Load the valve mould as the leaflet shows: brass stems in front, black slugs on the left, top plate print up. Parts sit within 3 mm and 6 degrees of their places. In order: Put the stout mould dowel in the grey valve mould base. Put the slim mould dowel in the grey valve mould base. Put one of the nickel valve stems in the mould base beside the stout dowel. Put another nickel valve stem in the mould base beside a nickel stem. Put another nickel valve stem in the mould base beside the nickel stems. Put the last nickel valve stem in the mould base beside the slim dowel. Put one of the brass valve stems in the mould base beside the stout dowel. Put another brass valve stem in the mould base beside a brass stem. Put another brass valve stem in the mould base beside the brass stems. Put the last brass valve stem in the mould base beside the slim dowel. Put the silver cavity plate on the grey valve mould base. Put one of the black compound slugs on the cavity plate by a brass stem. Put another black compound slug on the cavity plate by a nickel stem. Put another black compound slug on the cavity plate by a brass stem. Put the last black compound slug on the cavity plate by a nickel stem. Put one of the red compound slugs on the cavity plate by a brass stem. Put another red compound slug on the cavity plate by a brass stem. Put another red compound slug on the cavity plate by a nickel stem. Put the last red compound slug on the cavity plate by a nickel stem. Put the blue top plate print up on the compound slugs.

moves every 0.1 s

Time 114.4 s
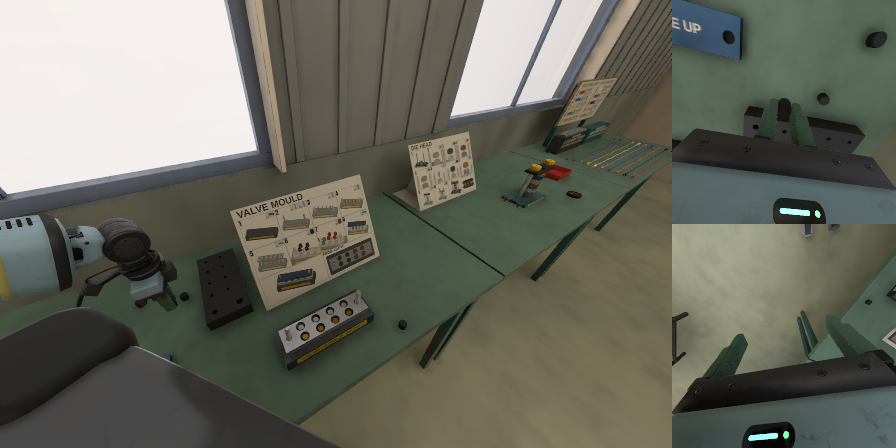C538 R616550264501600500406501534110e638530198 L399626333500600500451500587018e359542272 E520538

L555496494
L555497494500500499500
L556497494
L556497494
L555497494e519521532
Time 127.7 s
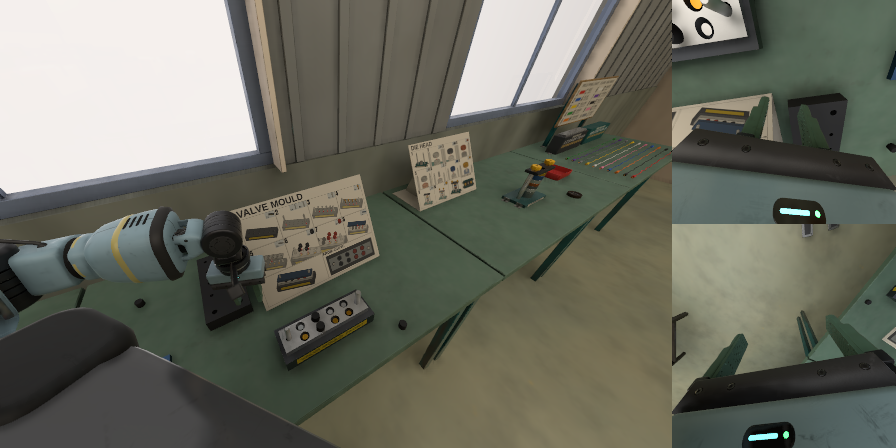C538 R616550264501600501406501534110e638530198 L443623334501600500401501484041e376562300 E520538

L447503508
L447503508
L448503507
L447503507
L447503507500500501500
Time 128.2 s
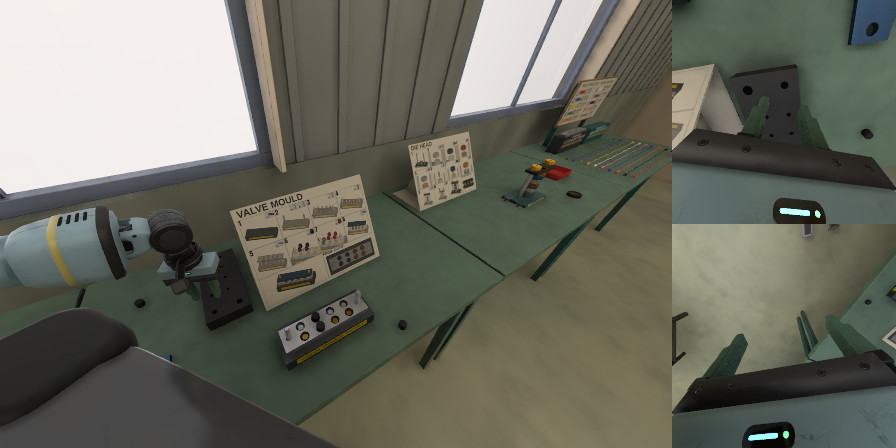C538 R616550264501600501406501534110e638530198 L417624338501600500401501484041e364551284 E520538

L447503507
L448503507
L448503507
L447503507
L447503507
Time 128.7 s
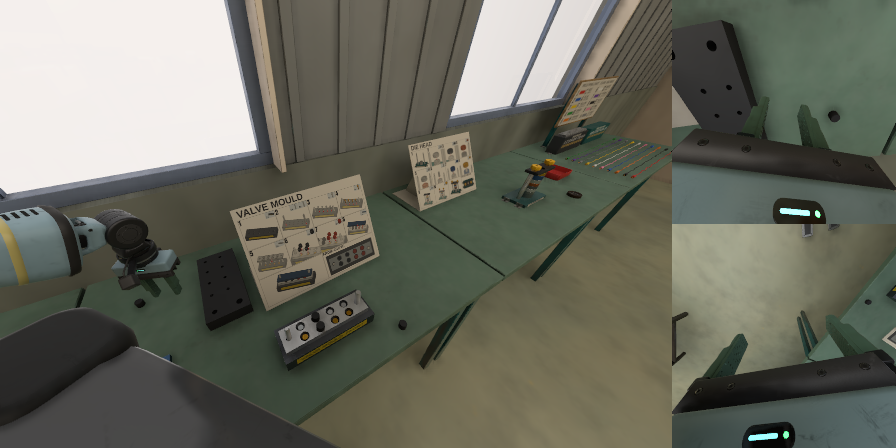C538 R616550264501600501406501534110e638530198 L386626342500600500401500484041e360544275 E520538

L448504507
L449506507
L449510507
L456517506
L465523505
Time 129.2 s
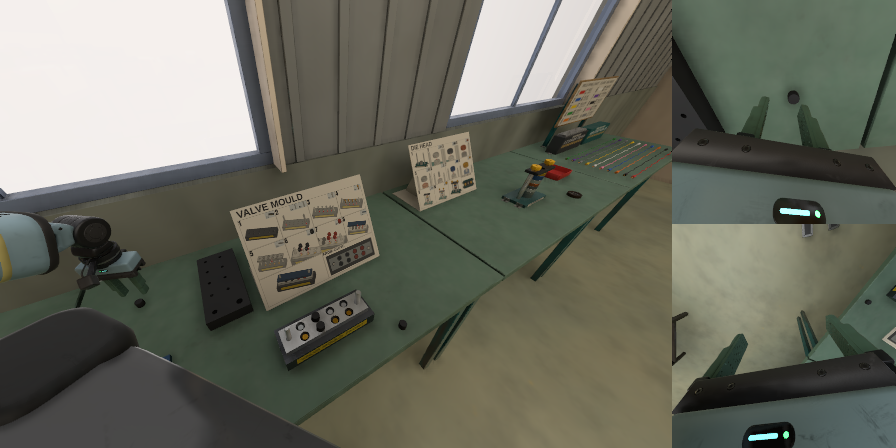C538 R616550264501600501406501534110e638530198 L361631346500600500401500484041e360544275 E520538

L481522503
L494517501
L500509500
hold
L500500500
hold
L500501500
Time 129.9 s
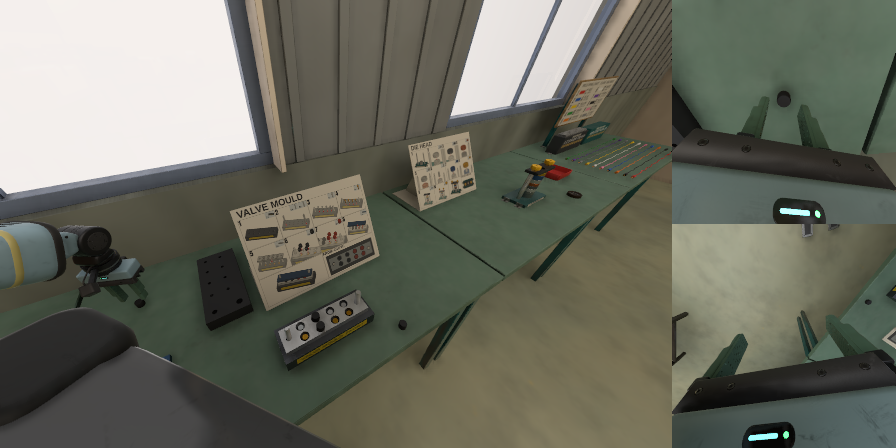C538 R616550264501600501406501534110e638530198 L356639346500600500401500484041e361548278 E520538

L501504500
L501508500500499500500
L500511500
L500513500
L500511500
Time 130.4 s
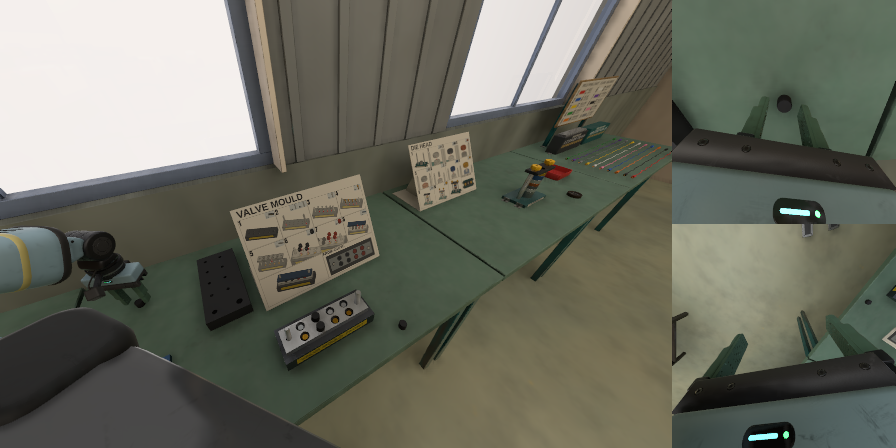C538 R616550264501600501406501534110e638530198 L357643346500600500401500483041e362550279 E520538

L500508500
hold
hold
L500500500500500500460
hold
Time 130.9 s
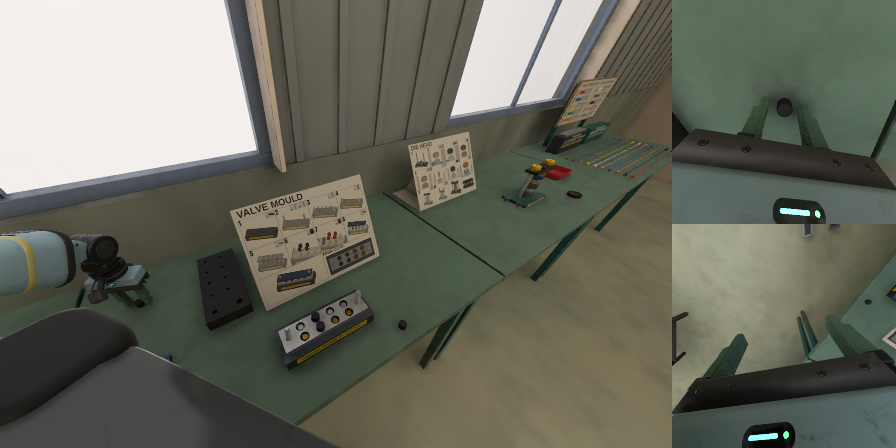C538 R616550264501600501406501534110e638530198 L357645346500600500401500483041e362551280 E520538

hold
hold
hold
hold
L501489500
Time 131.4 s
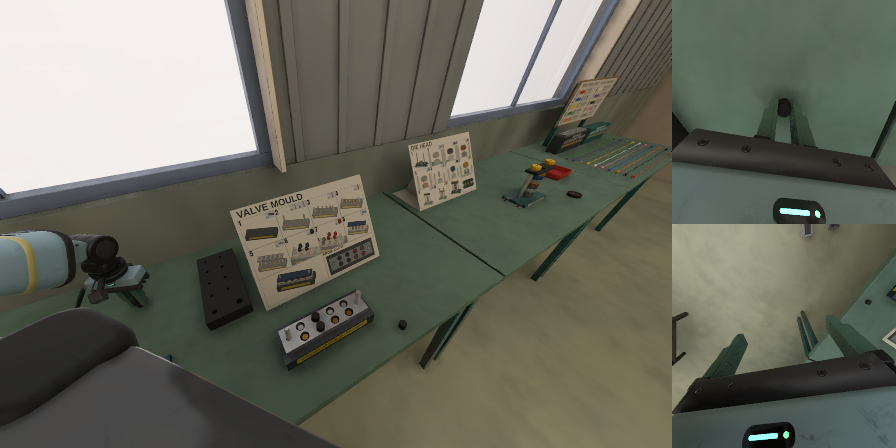C538 R616550264501600501406501534110e638530198 L357645346500600500401500483018e362551280 E520538

L504478499
L517471496500502500500
L532470492500503500500
L543475490500505500500e495488487
L548482489499507500500e497495491
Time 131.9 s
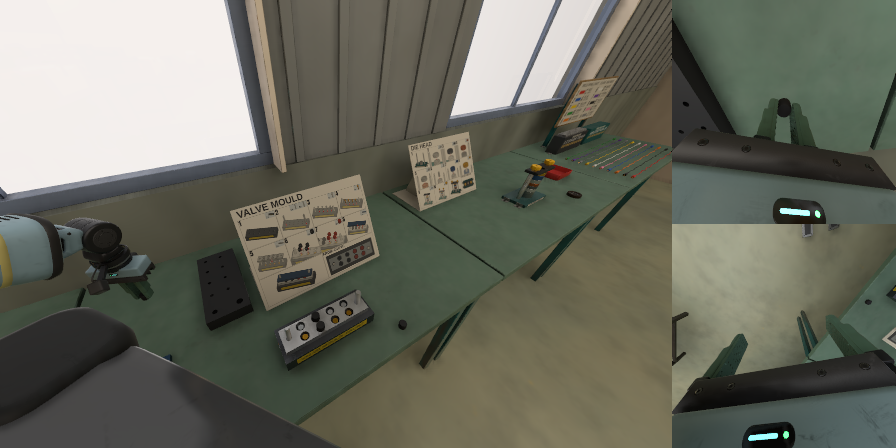C538 R616550264501600501406501534110e638530198 L372631343499600501401500489018e360543274 E520538

L551488489499508500500
L551491488499509499500
L551490488500509499500
L552490488500509499500
L552491488500509500500
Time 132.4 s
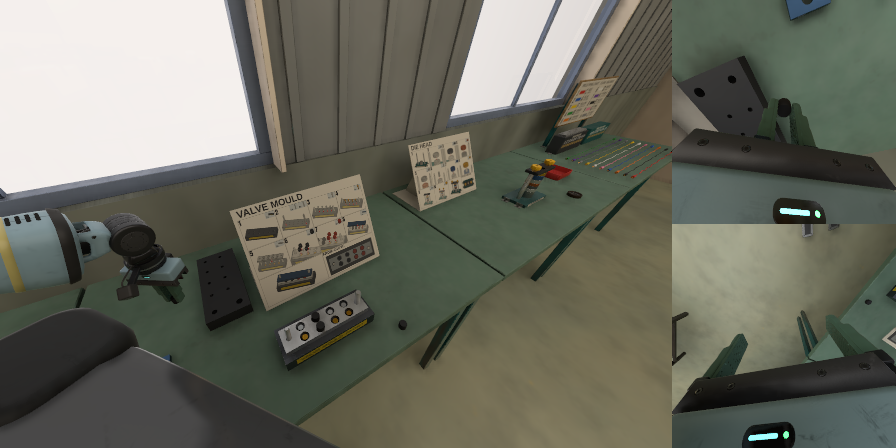C538 R616550264501600501406501534110e638530198 L399625336500600500400500506018e360543274 E520538

L551491488500509500500
L552491488500509499500
L551491489500509499500
L551491489499509500500
L551491488499509500500
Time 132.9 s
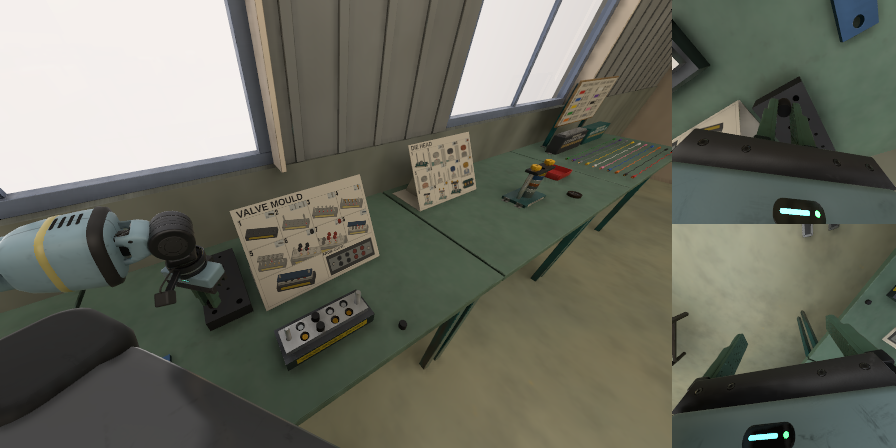C538 R616550264501600501406501534110e638530198 L427620330500600500403500523018e364551284 E520538

L552490488500509500500e519518530
L552490488500508500500
L552491489500508499500
L552494488499509499500
L551496488500509500500
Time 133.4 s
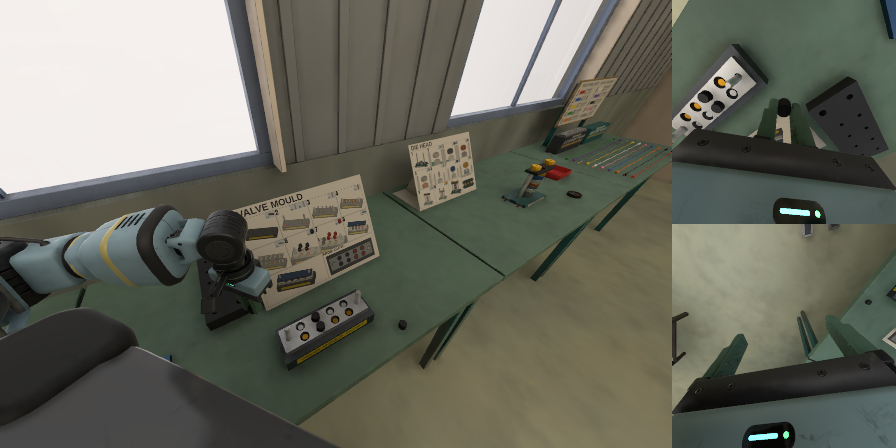C538 R616550264501600500406501534110e638530198 L455615323500600500408500539018e378562302 E520538

L552499488500509500500
L552506488500508499500e545518529
L548513489500507499500
L538523491500506500500
L526532493
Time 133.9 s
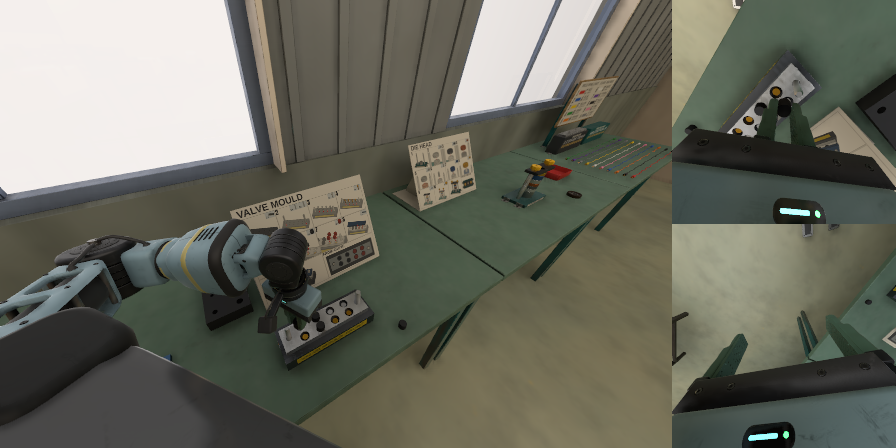C538 R616551264501600500406501534110e638530198 L480623317499600500414500550018e401573316 E520538

L513528497500501499500
L504519499
L500509500
hold
L500500500
hold
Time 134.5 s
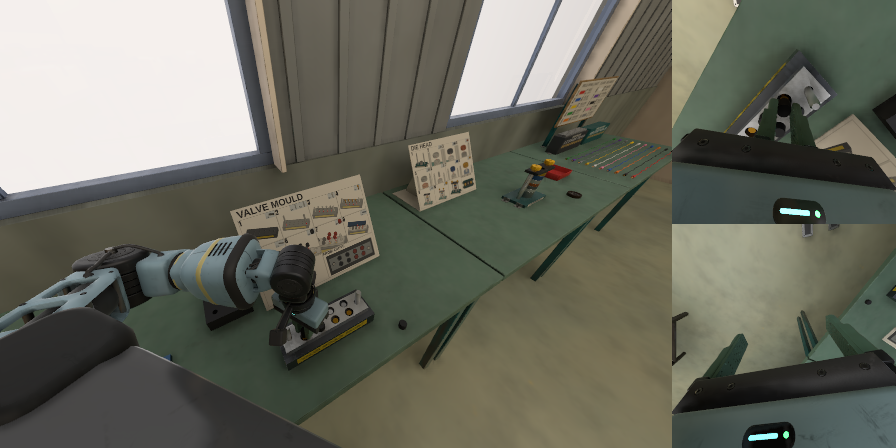C538 R616550264501600501406501534110e638530198 L482630317501600500414500551018e404578315 E520538

hold
L500502499
L500504498
L500505500
L500506501
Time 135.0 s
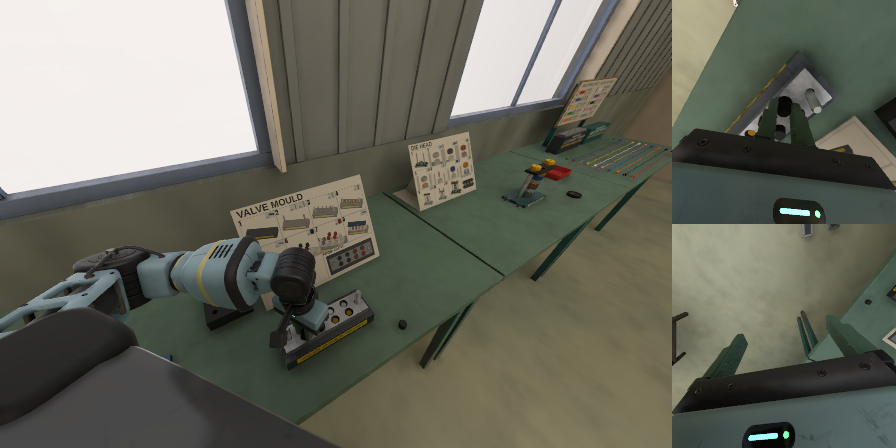C538 R616550264501600501406501534110e638530198 L482631317501600500414500551018e404578315 E520538

L500506501
L500505500
L500503500
L500501500
hold
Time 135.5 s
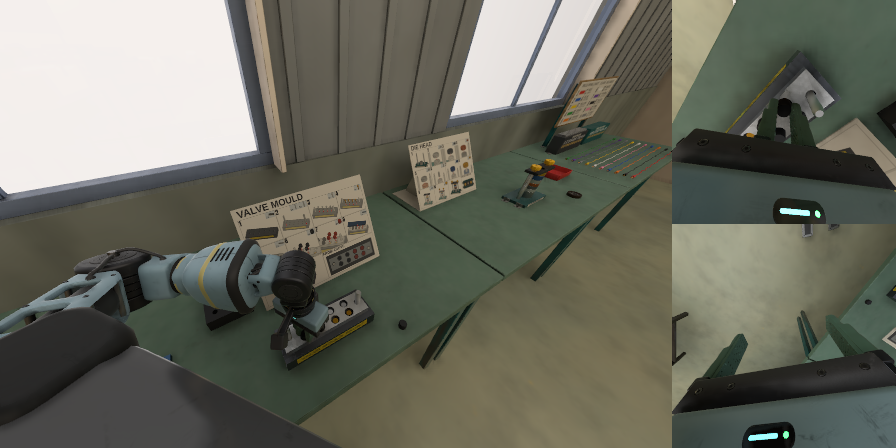C538 R616550264501600501406501534110e638530198 L482633317501600500414500551018e404579314 E520538

hold
L500501500500500500510
hold
L500500500
hold
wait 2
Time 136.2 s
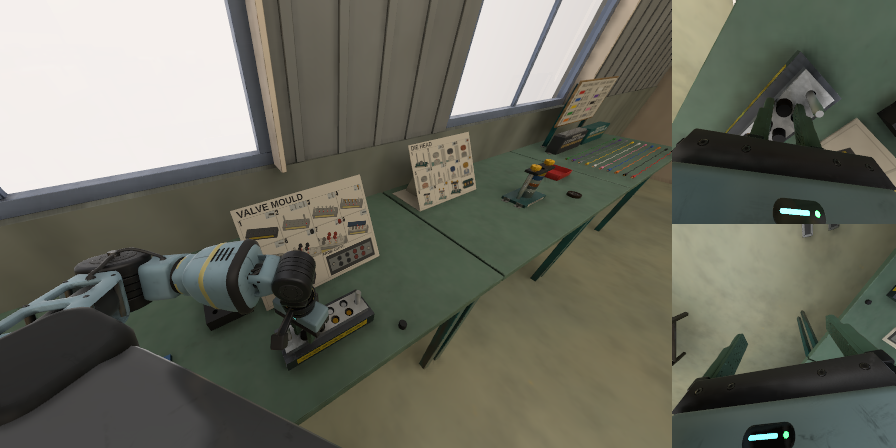C538 R616550264501600501406501534110e638530198 L482633317501600500414500551028e404579314 E520538

L500489500
L504478501500500500503
L520475504500497500500
L537478507500493500505
L548488510500489501500e550500517
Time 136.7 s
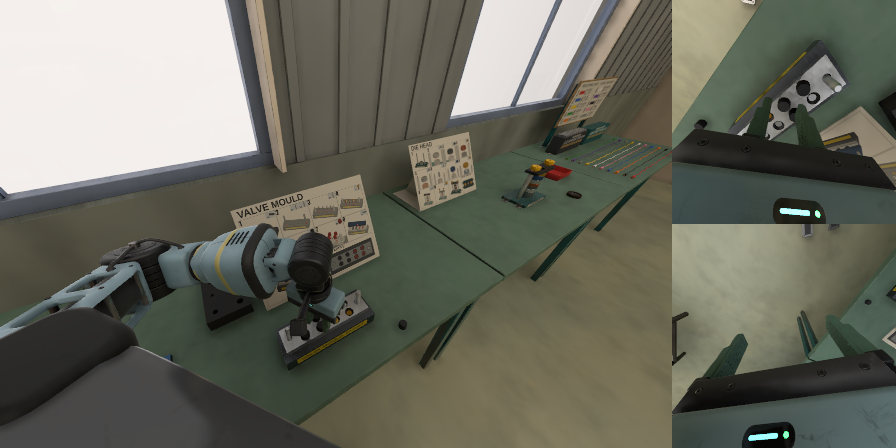C538 R616550264501600501406501534110e638530198 L493623319501600500410500545034e413577319 E520538

L553498511500487501504
L554504511500487500500
L554506511500487500503
L554507511500487500500
L553508510501487500500
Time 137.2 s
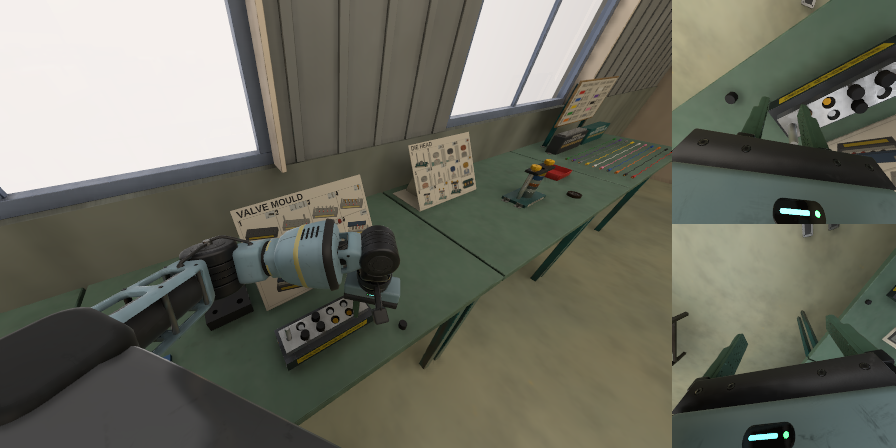C538 R616550264501600501406501534110e638530198 L522625324499600499402499521041e442579322 E520538

L553510511501486499500
L552513510500487499500
L545520509500489499500
L535526508501492500500
L520525505e521502490
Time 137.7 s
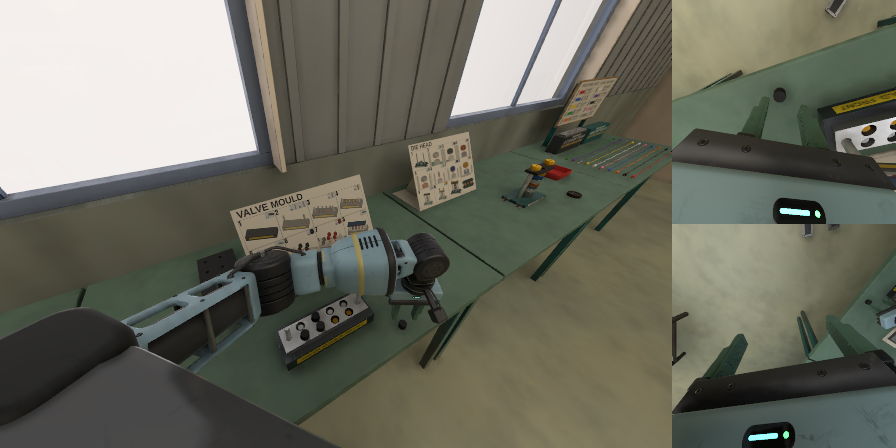C538 R616550264501600501406501534110e638530198 L545635329499600499400499502041e468580316 E520538

L507519502501499499500
L500511502
hold
L500501500
hold
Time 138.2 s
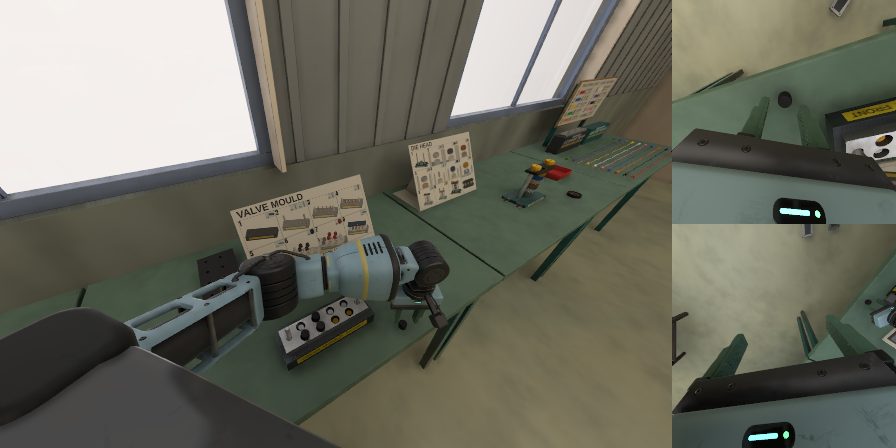C538 R616550264501600501406501534110e638530198 L546638329500600500400500501041e470581314 E520538

hold
hold
L499504500
L499508500
L499512500
L500512500
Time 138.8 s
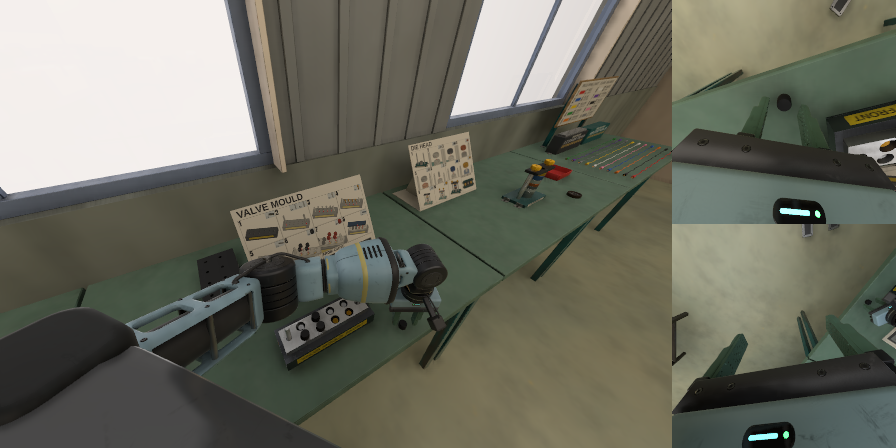C538 R616550264501600501406501534110e638530198 L546642329500600500400500501041e470583314 E520538

L500511500
L500508500
hold
hold
L500500500500500500460
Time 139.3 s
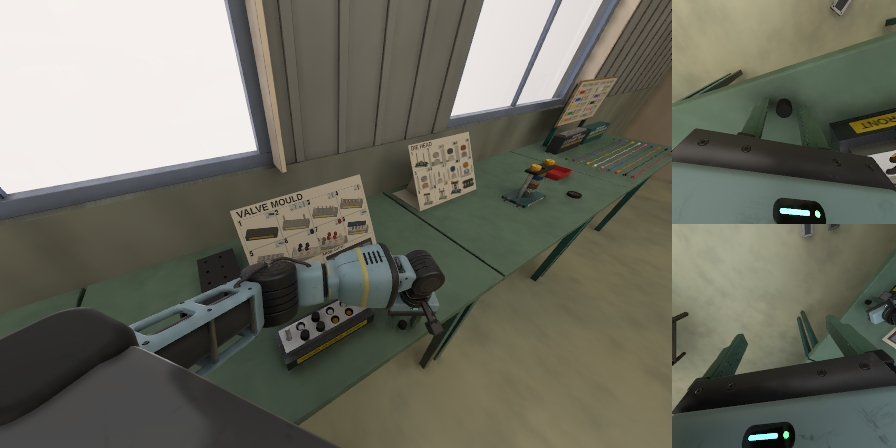C538 R616550264501600501406501534110e638530198 L546645329500600500400500501041e470584313 E520538

hold
hold
hold
hold
hold
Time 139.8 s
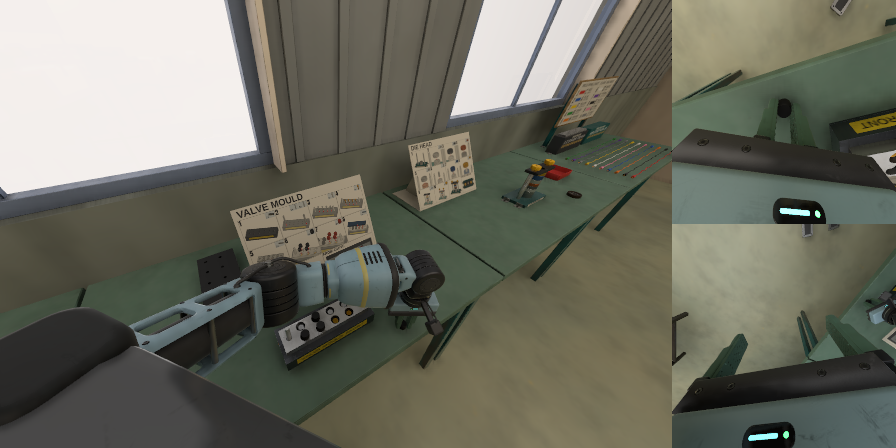C538 R616550264501600501406501534110e638530198 L546645329500600500400500501018e470584313 E520538

L499488500
L496477500
L481469499500498500500
L463470497500497500500
L452474496500497500500e450497516
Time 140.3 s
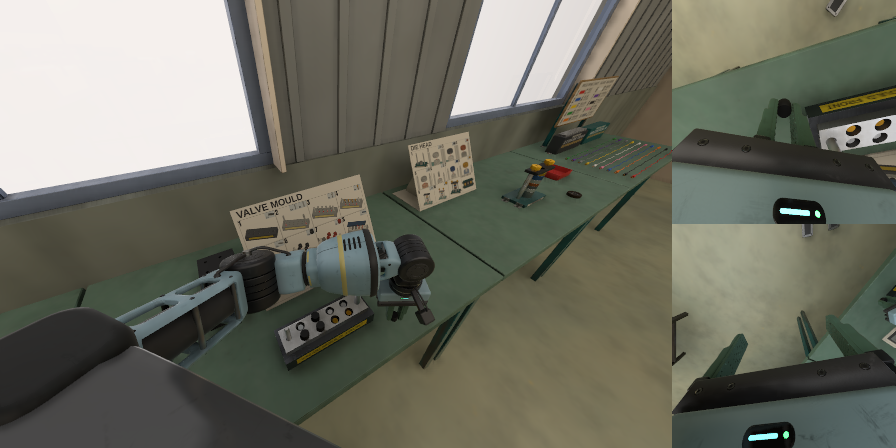C538 R616550264501600501406501534110e638530198 L535632328500600501400500499018e461582318 E520538

L447481494499496500500e447498512
L445486494499495501500e446499508
L444489494499495501500
L444490494499496501500
L445489494500496500500
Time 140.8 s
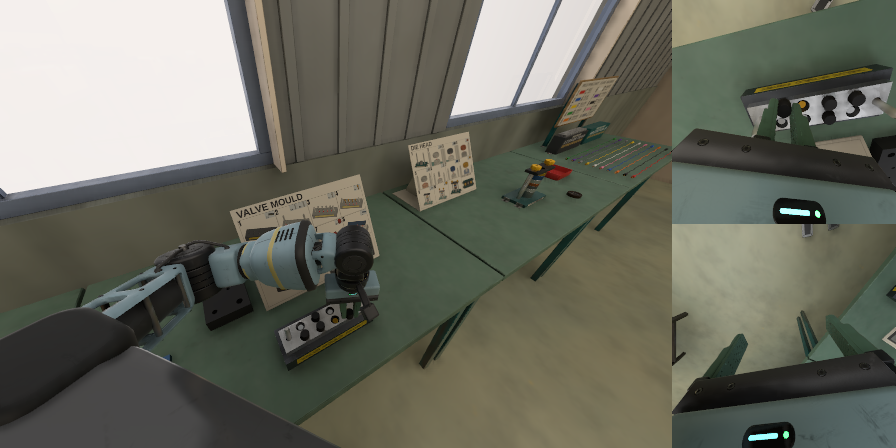C538 R616550264501600501406501534110e638530198 L506625325501600500400501491018e431581321 E520538

L444491494500496501500
L444494494499496501500
L448503494499496500500
L456512495499497500500e455494484
L473516497500498501500
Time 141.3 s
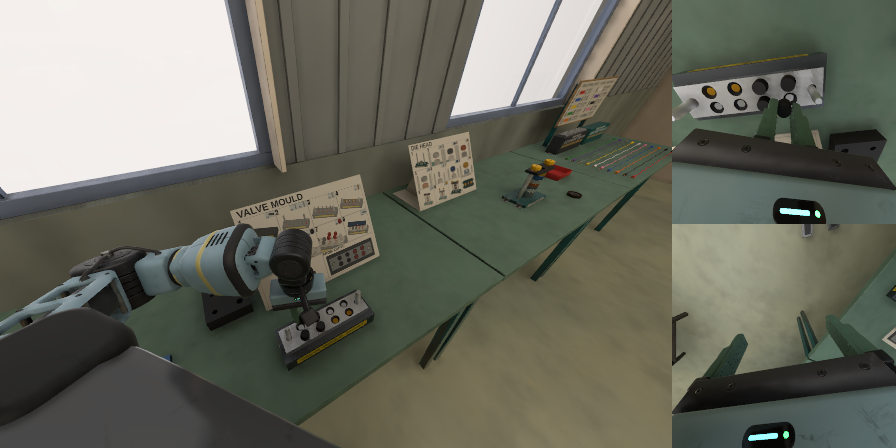C538 R616550264501600501406501534110e638530198 L479626323501600500401501484018e404579314 E520538

L490515499
L499510499
L500504500
hold
hold
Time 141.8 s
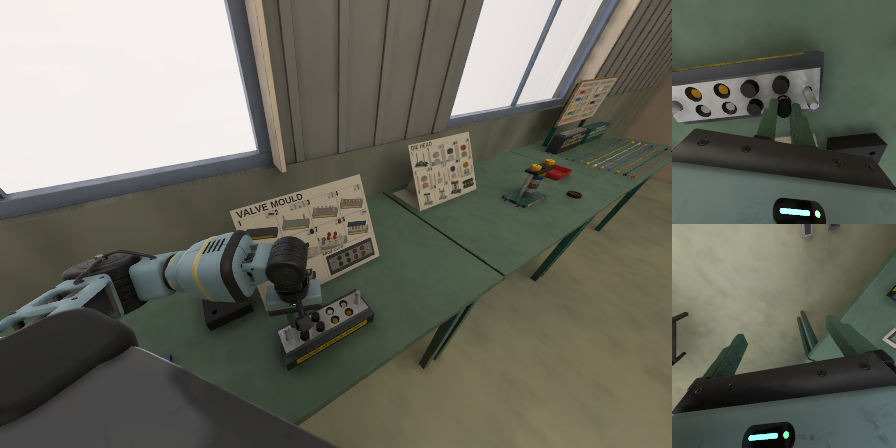C538 R616550264501600501406501534110e638530198 L478629322500600500401500484018e401579313 E520538

hold
L501502500
L501504500
L500506501
L500507502
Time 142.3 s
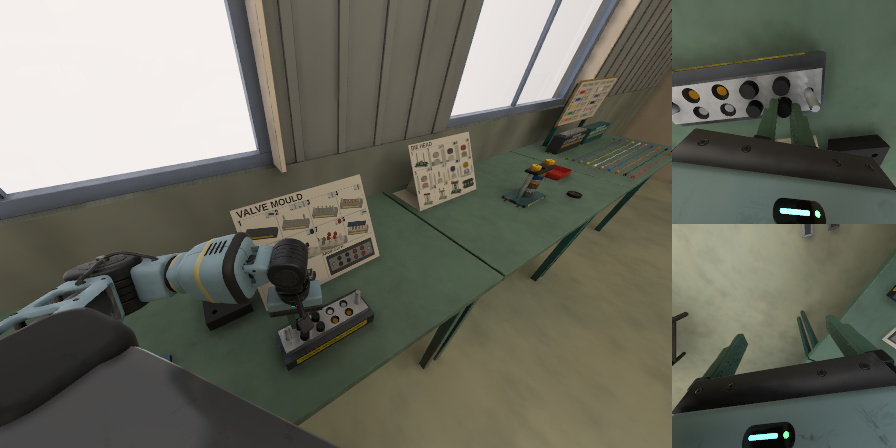C538 R616550264501600501406501534110e638530198 L478631322500600500401500484018e401580312 E520538

L500506501
L500505499
hold
hold
hold
L500500500500500500510
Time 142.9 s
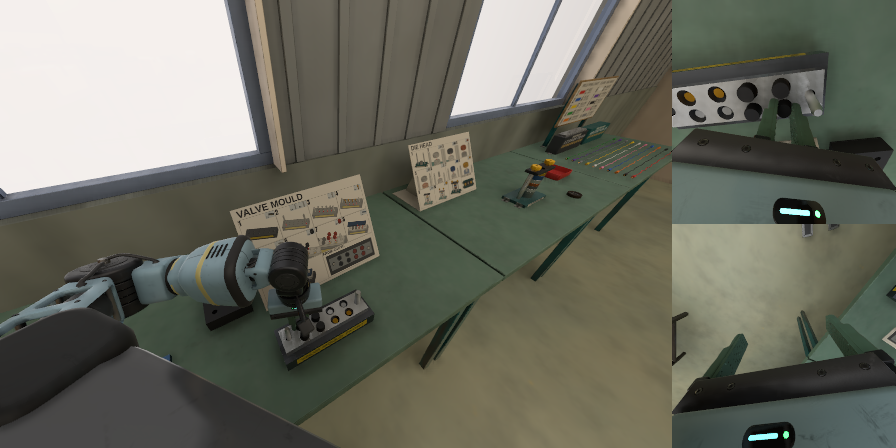C538 R616550264501600501406501534110e638530198 L478633322500600500401500484018e401581312 E520538

hold
hold
hold
hold
hold
L500493500
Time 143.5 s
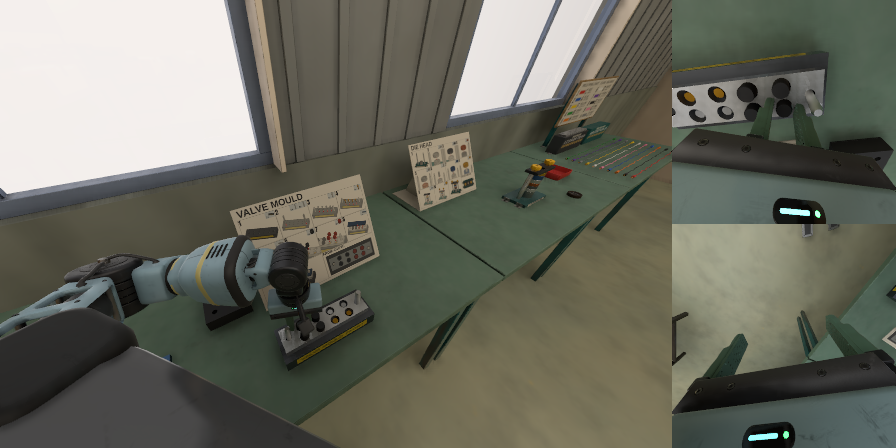C538 R616550264501600501406501534110e638530198 L478633322500600500401500484028e401581312 E520538

L500484500
L500472500
L501464500
L501463501
L500468501
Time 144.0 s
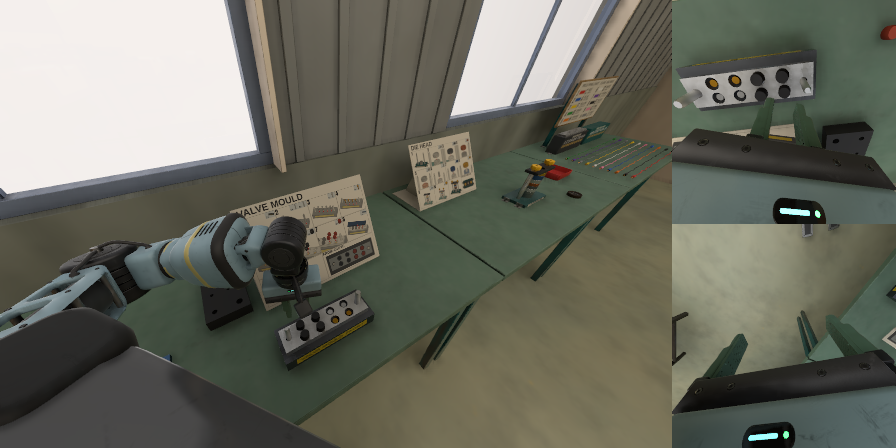C538 R616550264501600501406501534110e638530198 L478616323500600500401500484028e402576315 E520538

L500478500
L500487499
L500494500
hold
hold
hold
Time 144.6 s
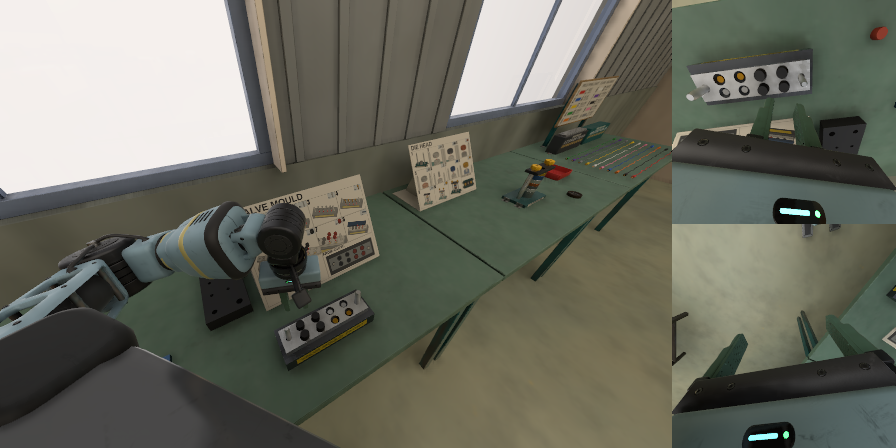C538 R616550264501600501406501534110e638530198 L478611322500600500401500484028e403573316 E520538

B504505500
B512513500
B520521500
B526526500
B528529500
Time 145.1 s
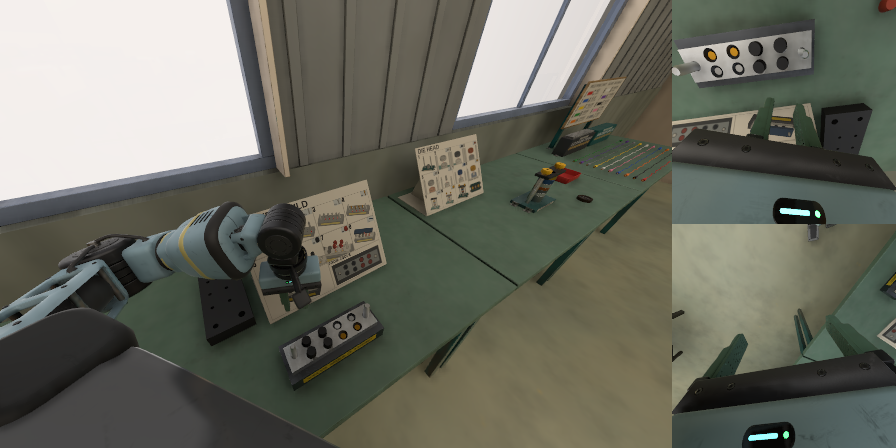C538 R616550264501600501406501534110e639530195 L478611322500600500401500484028e404573314 E520538

B528529500
B524525499
B518518499
B509510500
hold
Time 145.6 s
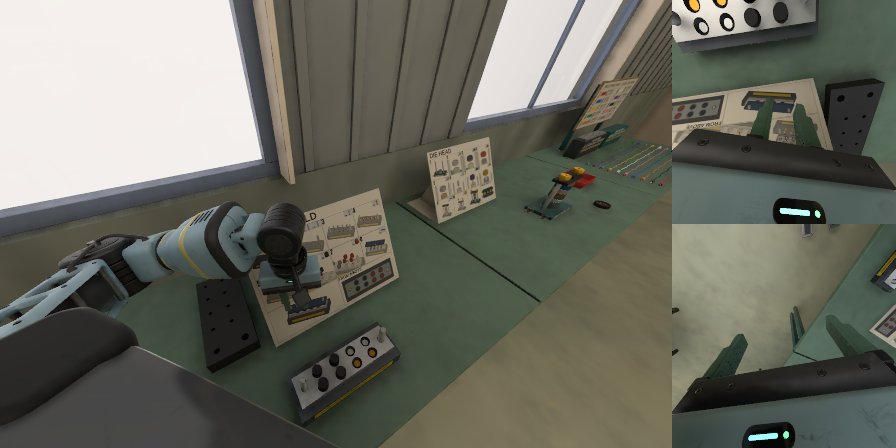C538 R616550264501600500406501534110e639530196 L478612322500600500401500484028e403573315 E520538

hold
hold
hold
hold
hold
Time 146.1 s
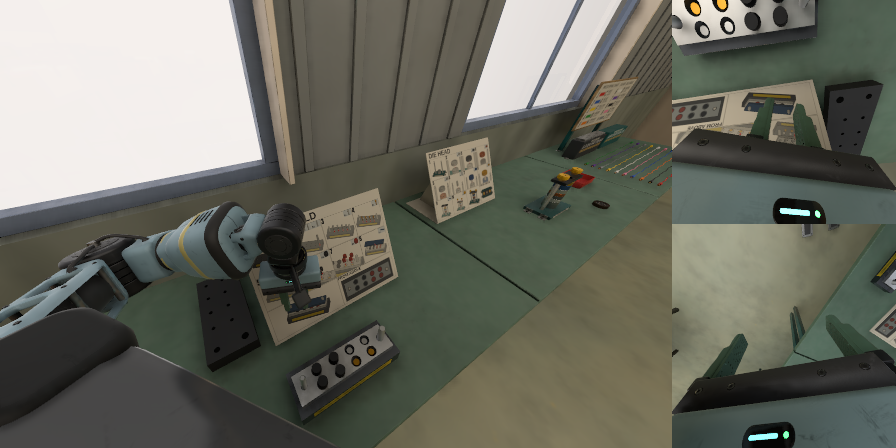C538 R616550264501600500406501534110e638530197 L478611322500600500401500484028e403573316 E520538

hold
hold
hold
hold
L500490500e500490503
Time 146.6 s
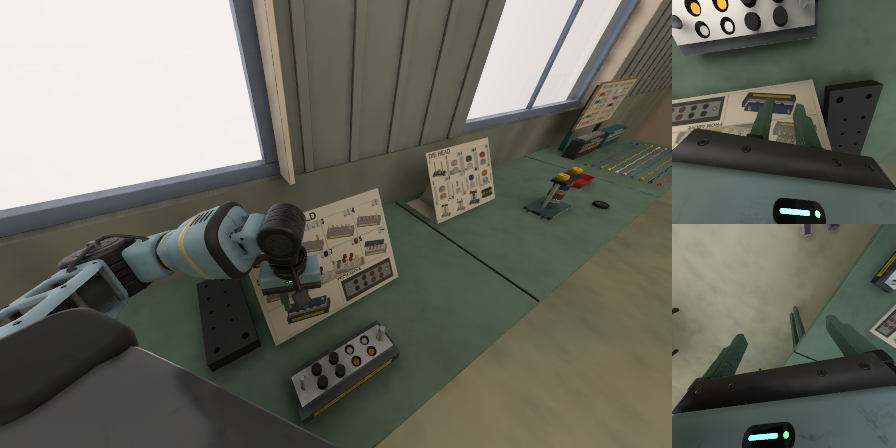C538 R616550264501600501406501534110e638530198 L478611322500600500401500484028e403573316 E520538

L499477501500500500503e499478507
L497462505e497463509
L495454507500500500505e495456508
L491450513e493455504
L487453518499500500504e491461500
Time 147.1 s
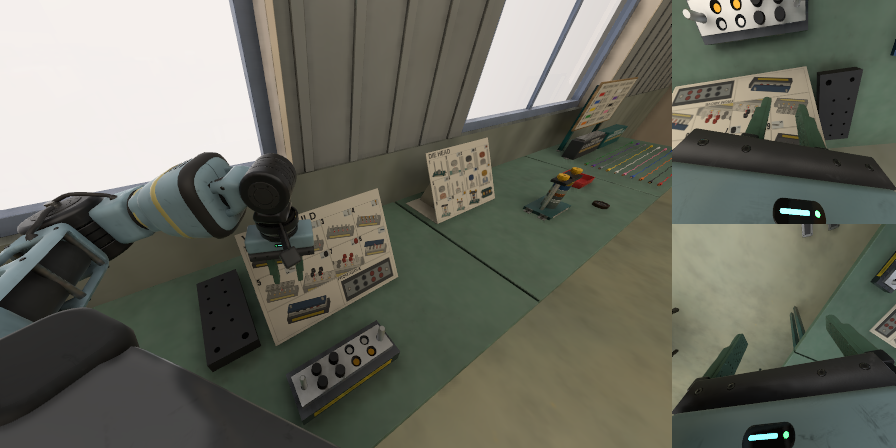C538 R616550264501600501406501534110e638530198 L476591326500600501401500484035e401555320 E520538

L481458525e488465495
L477463531e487472493
L474471536e487477492
L472479538e489485493
L470484541e492492494
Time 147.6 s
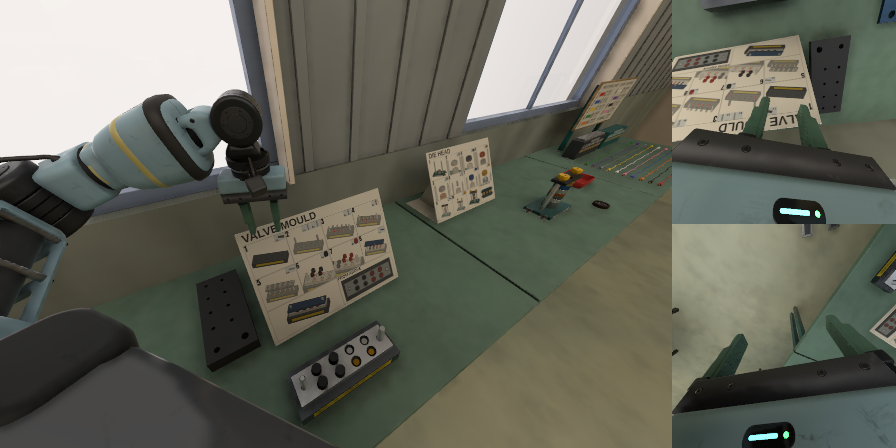C538 R616550264501600501406501534110e638530198 L462572345500600500401500484039e394540316 E520538

L469491543e493497495
L469496543
L468502543
L469508542
L470516541
